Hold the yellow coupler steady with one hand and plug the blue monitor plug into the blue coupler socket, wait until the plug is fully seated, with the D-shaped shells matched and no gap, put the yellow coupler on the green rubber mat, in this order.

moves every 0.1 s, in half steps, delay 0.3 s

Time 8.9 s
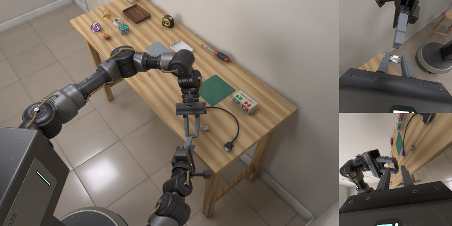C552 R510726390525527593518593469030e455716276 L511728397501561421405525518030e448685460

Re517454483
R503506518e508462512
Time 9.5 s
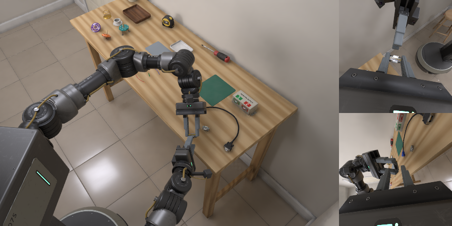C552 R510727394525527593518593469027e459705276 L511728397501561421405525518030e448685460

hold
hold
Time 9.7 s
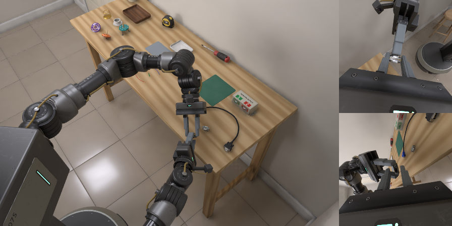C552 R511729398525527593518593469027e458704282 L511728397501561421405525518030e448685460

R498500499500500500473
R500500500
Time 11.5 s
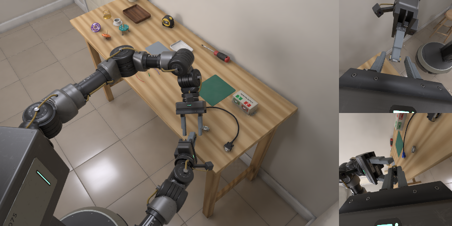C552 R512729399525527593518593469012e457704284 L512727400504562422404524515055e446684461

R498502499522524586500 L506504549502460510500e451506535
R500500500527528600500 L506510544502458510500
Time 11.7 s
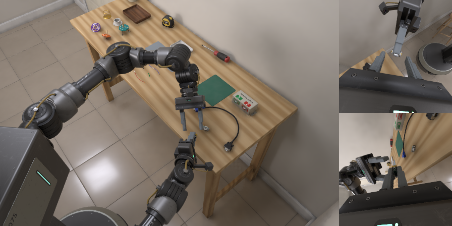C552 R512729400525527593505596471012e457705284 L512725406510563423403522506055e442682465

R501498498527530605500 L504512542502458510500
R498500499527530608500 L502516541502460510500
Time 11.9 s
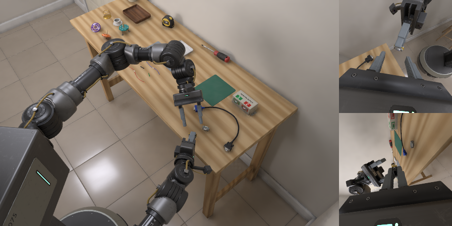C552 R512729400525527593476595479012e456708285 L513726410518565426402519493055e437682468

R498500499527530608500 L504516539502460510503
R500500500529530609500e483520517 L503516537502458510500
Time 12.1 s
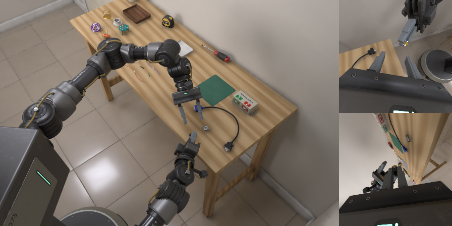C552 R512729400525527593442581492012e454711286 L513727415526566430403516479055e432683471

R501500498529532609500e492512509 L502516538502458510500
R500498500529532609500e497504503 L502516538502458510500
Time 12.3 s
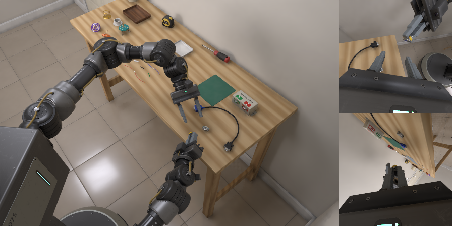C552 R512729400525527593417555506012e453713288 L514729419533568434407513466055e428683473

R498498499529532609500e500502500 L502518538501460511500
R500498500529530609500e499498502 L501518537501460511500
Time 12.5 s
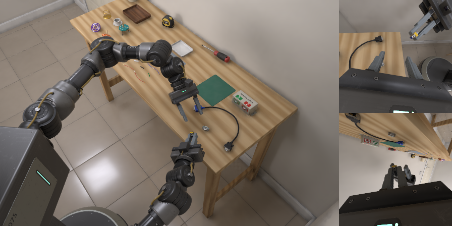C552 R512729399525527593404521519012e452715290 L514730422540569440412510453058e425684475

R500500500530532611500e500502500 L499518538502460510500
R500500500529530607500e500500500 L499520538502458510500
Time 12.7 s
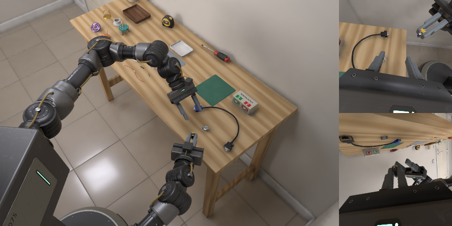C552 R512729400525527593406483530012e452715290 L515732426545571446419507442058e422684476

R498500499527530603500e501500496 L501518537502458510500
R498498499522524586500 L499518536501460511500
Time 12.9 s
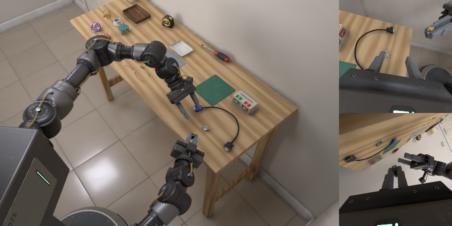C552 R512729400525526593423447535012e451715290 L515734430549573453427504431058e420684477

R500500500518520569500e500500500 L499520538501460511500
R500500500512512541500 L499520538502460510500
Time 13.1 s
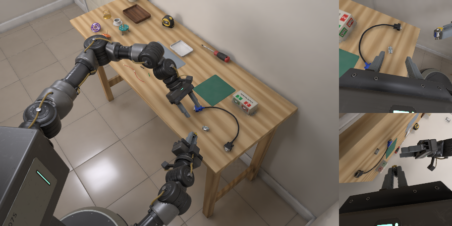C552 R512729400525526593450421536012e451715290 L515736434553575460438502422058e418684477

L498520537502458510500
R498498499502500504500 L498518537504458511500
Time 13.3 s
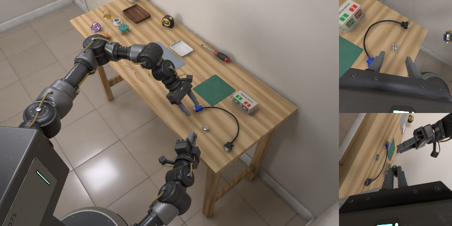C552 R512729400525526593474409533012e451715290 L515738437555577468449500414058e418684477

L496518536501460511500
L498518537501460511500
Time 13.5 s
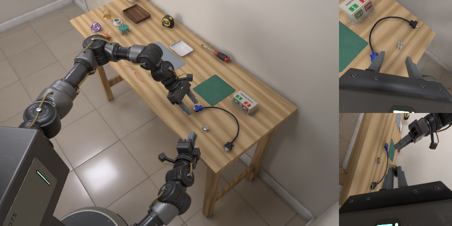C552 R512729400525526593482407531012e451716290 L515740441556579477462500408058e418684477

R500500500 L497520539502460510500
L496518536504460511500
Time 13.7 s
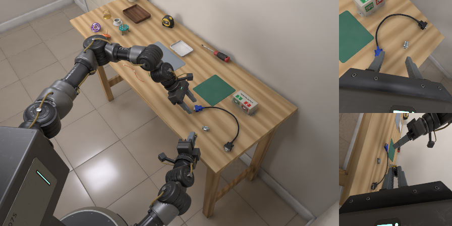C552 R512729400525526593482407531012e451715290 L514742445556582485475499403058e419684477

L495516532502464510500
L498512524502472507500
